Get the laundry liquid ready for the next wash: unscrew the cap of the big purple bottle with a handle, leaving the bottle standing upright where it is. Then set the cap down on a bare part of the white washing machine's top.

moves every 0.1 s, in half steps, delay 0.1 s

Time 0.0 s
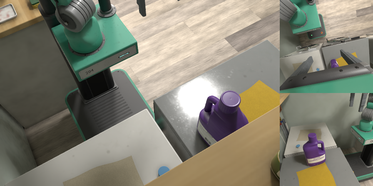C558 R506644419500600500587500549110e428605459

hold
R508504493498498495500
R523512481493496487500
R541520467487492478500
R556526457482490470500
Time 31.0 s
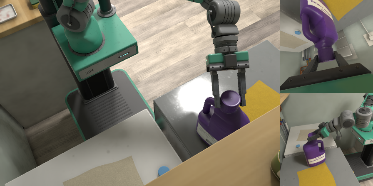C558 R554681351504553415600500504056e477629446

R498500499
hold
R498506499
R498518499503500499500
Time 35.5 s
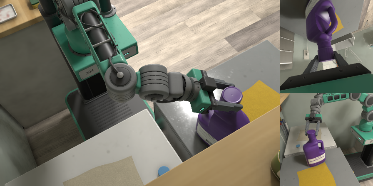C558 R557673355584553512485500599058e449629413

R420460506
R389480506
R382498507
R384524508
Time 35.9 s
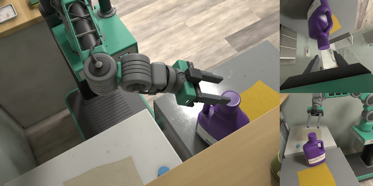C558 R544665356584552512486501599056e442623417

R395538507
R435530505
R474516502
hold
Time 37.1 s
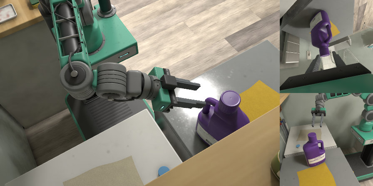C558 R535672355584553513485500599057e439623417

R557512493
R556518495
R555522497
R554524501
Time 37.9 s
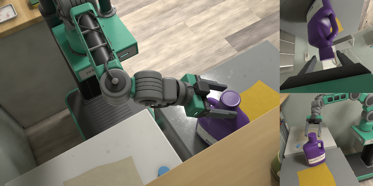C558 R554680355584553513485500599079e447629413

R513506502
R504504500
hold
hold
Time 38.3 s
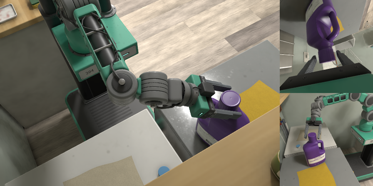C558 R557681355584553513485500599079e449630412

hold
R500500500500500500465
hold
hold
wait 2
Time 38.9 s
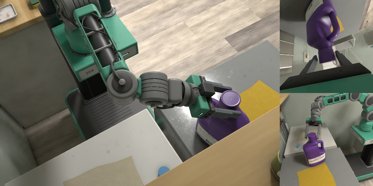C558 R557681355584553513485500599067e449630412

hold
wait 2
R499494497
R499486497
R499482497
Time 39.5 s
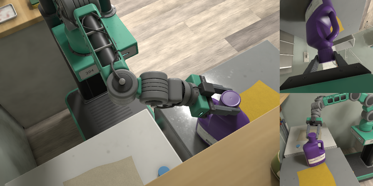C558 R557681356584553513485500599056e449630412

hold
hold
hold
hold
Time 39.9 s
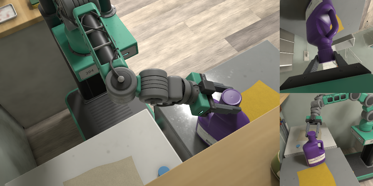C558 R557678355584553512485501599056e449629413

R500502500
hold
R500492500
R500476500
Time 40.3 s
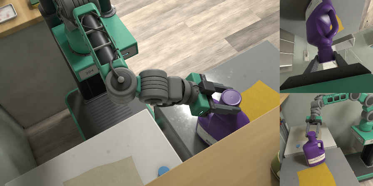C558 R557679355584553512485500599056e449630412

R497458501
R497446501
R475446501
R437454504
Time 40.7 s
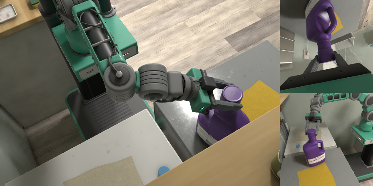C558 R557672355584553512485500599056e449628413

R401472505
R385488509
R384512508
R386532507
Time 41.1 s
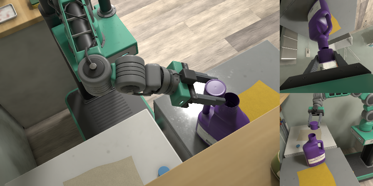C558 R541666356584552512486501599056e441623417

R391552507
R400568507
R409582507
R419590505
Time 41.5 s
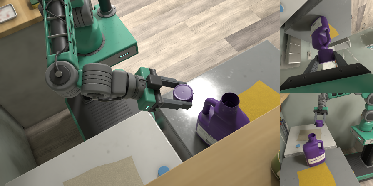C558 R520674357584552512486500599056e433621421

R424596504
R426600505
R428600504
R430600505
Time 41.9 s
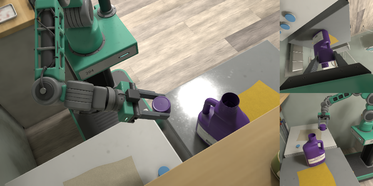C558 R504694358584552512485500599056e426625419

R436602503
R442606504
R452610502
R463614501
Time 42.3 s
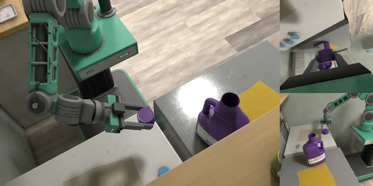C558 R493711359584552513485500599056e423630416

R477608502
R488598501
R496580500
R500568500
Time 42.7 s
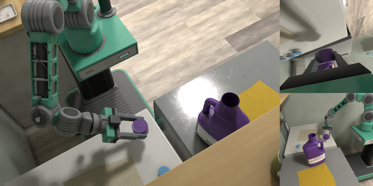C558 R488731359584552513485500599056e420640409

R500554500
R500540500
R500524500
R501512498
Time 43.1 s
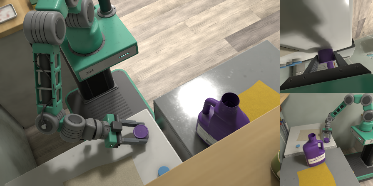C558 R487743359584553513485500599056e419647405

Re503506508
hold
hold
hold
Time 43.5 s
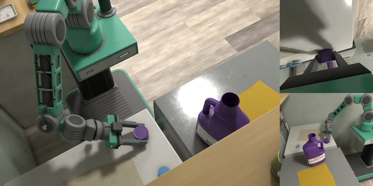C558 R488743359584553513485500599056e419647406

R500504500500500500521
hold
hold
hold
hold
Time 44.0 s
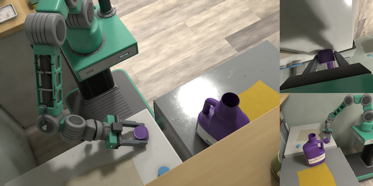C558 R487744359584553513485500599065e419647405

hold
R500496500500500500507
R496480500
R489456499
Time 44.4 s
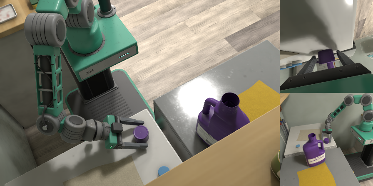C558 R488744359584553513485500599084e419647406

R479428496
R475410496
R473400495
R474402498
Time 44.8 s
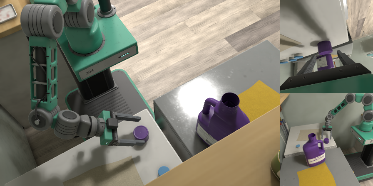C558 R484730358584553512485500599084e418638411

R477414497
R480430499
R487458498
hold
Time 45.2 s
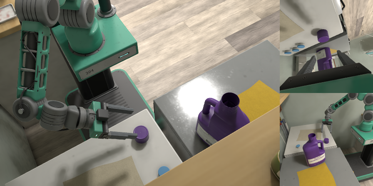C558 R479714358584553512485500599084e417632415

hold
R503500499500500500500
hold
hold
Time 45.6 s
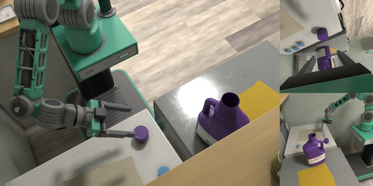C558 R479713358584553513485500599084e417632414

R500500500
hold
hold
hold
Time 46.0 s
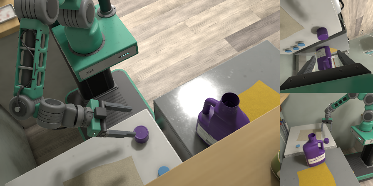C558 R479713358584553512485500599084e417632415

hold
hold
hold
hold
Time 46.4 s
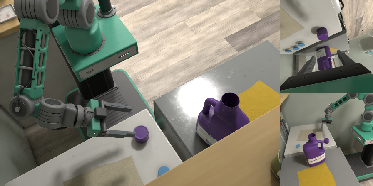C558 R479713358584553512485500599084e417632415

done
